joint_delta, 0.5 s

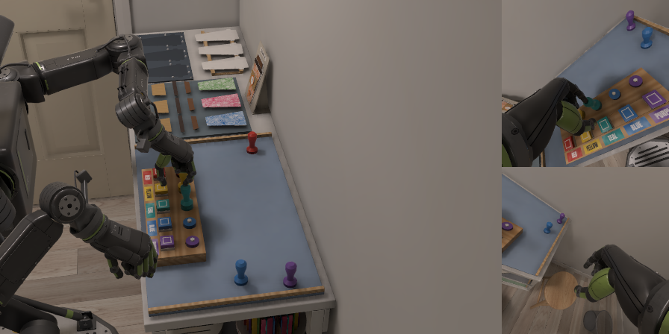R joints 107 99 -72 134 -93 89 -138, 323 -382 1029, 1 0 -100, 99 -13 1, 27, tips 15 18 124, 15 76 126, 6 43 74, -10 40 66, -22 39 59. L joints 94 21 -86 113 64 -93 90, 432 2 928, -10 -1 -99, -99 1 10, 24, tips 15 -18 124, 15 -72 124, 6 -44 74, -10 -40 65, -21 -40 59. Torso joints 335. Base. Camera 368 -1354 2046, 14 77 -62, 98 -17 1

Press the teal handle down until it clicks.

R500498500498500501500499t500500500i501500500m500500499r500500500l500500500 L481497483498488506504503t500500500i499492502m500500500r500500500l501501501 B500500500
